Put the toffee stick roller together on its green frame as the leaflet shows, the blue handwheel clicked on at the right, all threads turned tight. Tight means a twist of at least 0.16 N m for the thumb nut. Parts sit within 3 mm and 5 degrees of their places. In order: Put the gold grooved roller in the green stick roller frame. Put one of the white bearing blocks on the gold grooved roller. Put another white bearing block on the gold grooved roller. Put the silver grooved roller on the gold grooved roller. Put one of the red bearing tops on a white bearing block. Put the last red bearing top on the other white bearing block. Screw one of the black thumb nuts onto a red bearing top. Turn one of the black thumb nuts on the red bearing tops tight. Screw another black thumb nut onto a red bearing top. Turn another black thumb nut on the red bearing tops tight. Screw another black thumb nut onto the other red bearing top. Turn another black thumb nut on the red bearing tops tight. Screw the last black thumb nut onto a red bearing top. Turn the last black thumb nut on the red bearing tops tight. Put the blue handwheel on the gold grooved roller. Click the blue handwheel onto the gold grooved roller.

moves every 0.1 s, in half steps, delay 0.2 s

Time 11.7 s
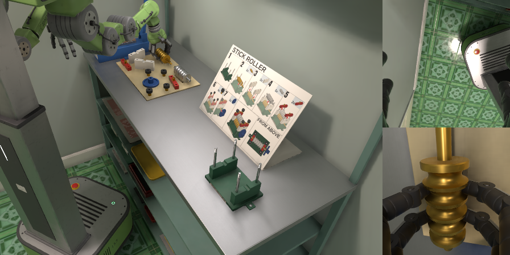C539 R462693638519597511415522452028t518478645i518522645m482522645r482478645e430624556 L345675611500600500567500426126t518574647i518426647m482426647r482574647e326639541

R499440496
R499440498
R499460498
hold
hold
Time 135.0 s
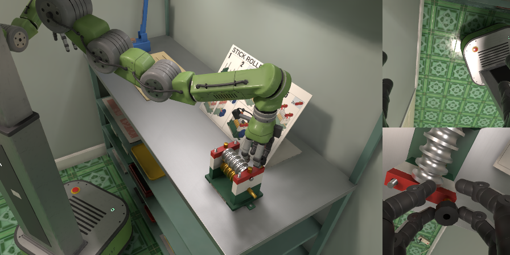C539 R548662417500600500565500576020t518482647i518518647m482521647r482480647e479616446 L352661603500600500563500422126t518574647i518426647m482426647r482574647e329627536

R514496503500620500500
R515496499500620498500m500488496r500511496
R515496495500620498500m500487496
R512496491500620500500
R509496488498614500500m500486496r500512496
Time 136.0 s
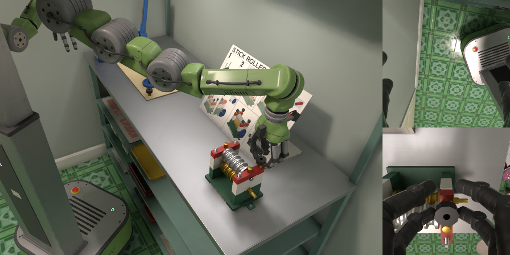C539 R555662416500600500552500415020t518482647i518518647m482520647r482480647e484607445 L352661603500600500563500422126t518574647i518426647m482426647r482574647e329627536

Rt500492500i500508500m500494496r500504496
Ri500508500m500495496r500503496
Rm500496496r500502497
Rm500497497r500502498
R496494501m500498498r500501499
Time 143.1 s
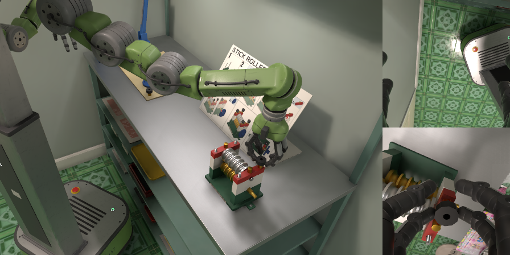C539 R554662417500600500576500435020t518482647i518518647m482520647r482480647e484610445 L352661603500600500563500422126t518574647i518426647m482426647r482574647e329626536

Rm500486495
Rr500513496
Rt500497500i500503500m500489496r500510496
Rt500492500i500508500m500495496r500504497
Rt500492500m500496496r500503497
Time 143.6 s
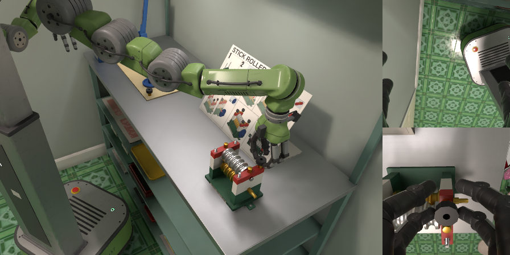C539 R555662416499600500552500414020t518482647i518518647m482520647r482480647e484607445 L352661603500600500563500422126t518574647i518426647m482426647r482574647e329626536

R496496501m500498497r500502497
Rm500498498r500501498
Rm500499499r500500498
R496496501500490500500m500500499r500499499
R490496506500452500500m500501500r500499500
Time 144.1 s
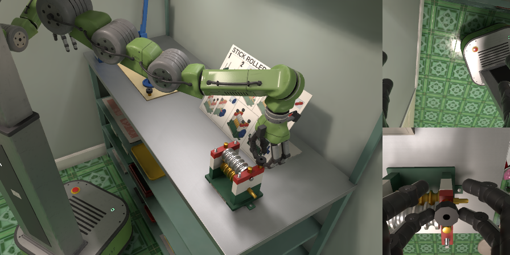C539 R556662416500600500552500414036t518474647i518526647m482521645r482479645e484607445 L352661603500600500563500422126t518574647i518426647m482426647r482574647e329626536

R486498509500412498500m500502500r500498501
R481500510500392500500m500502501r500497502
R480498508500386500500m500503502r500497502
R481498504500384500500m500503502
R480498499500384500500r500498501
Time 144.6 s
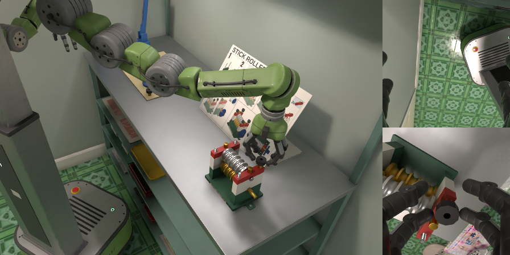C539 R553662418500600500593500464037t518474647i518526647m482523645r482476646e483612446 L352661603500600500563500422126t518574647i518426647m482426647r482574647e329626536

R479498495500384502500
R480498491500386502500
R484498490500386500500
R487498487500384500500
R487498485500384500500
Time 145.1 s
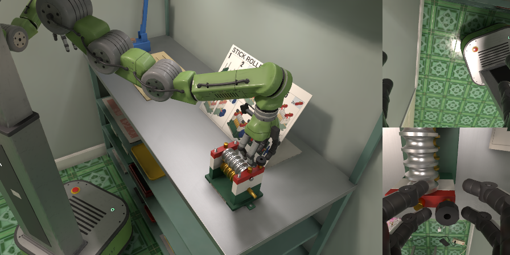C539 R549662417500600500577500564037t518474647i518526647m482526647r482474647e479616446 L352661603500600500563500422126t518574647i518426647m482426647r482574647e329626536

R492498484500386500500
R496500483500386500500
R500498482500386500500
R502496482500386500500
R506496485500384500500
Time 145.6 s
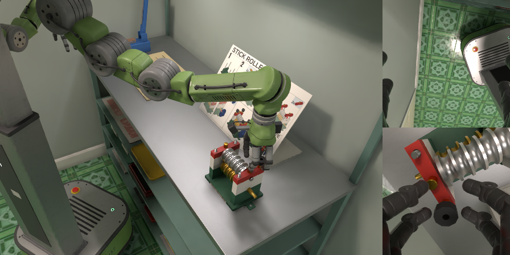C539 R547662413500600500480500598037t518474647i518526647m482526647r482474647e478614444 L352661603500600500563500422126t518574647i518426647m482426647r482574647e329626536

R509498488499384498500
R512498491499386498500
R514498493500386500500
R515496497500386500500
R514498501500384498500
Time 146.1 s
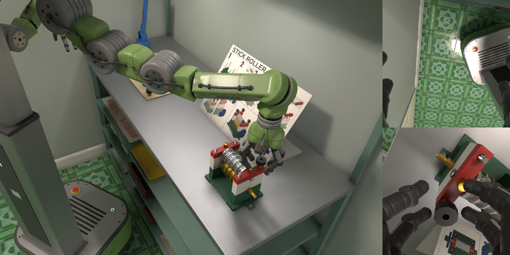C539 R550662410500600500405500530037t518474647i518527647m482526647r482474647e480607442 L352661603500600500563500422126t518574647i518426647m482426647r482574647e329626536

R514498503500386498500
R513496507500386498500
R510496511500392498500
R504498507500432498500
hold
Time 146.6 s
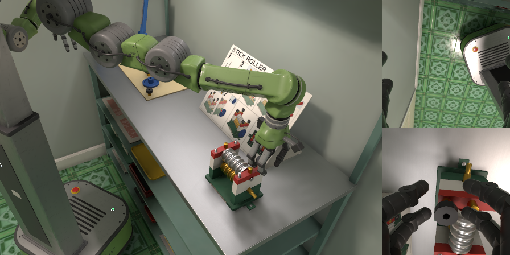C539 R555662411499600500428500431037t518474647i518527647m482526647r482474647e484597442 L352661603500600500563500422126t518574647i518426647m482426647r482574647e329626536

hold
hold
Rt500505500i500495500m500495500r500505500
hold
Rt500505500i500495500m500495500r500505500
R496496499498504500500t500505500i500495500m500495500r500505500
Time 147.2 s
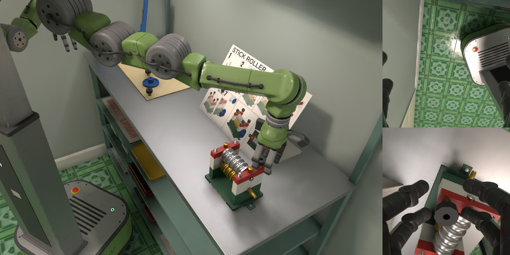C539 R555662411500600500443500418035t518474647i518526647m482525647r482474647e485596442 L352661603500600500563500422126t518574647i518426647m482426647r482574647e329626536

R492496498498520500500t500508497i500487496m500488496r500513496
R491496496500544500500t500517493i500474489m500474489r500526489
R487498493502578500500t500521490i500469484m500467483r500534483
R481496491500604500500t500512495i500482491m500472487r500528487
R479496493500618500500t500490505i500515507m500498501r500501501
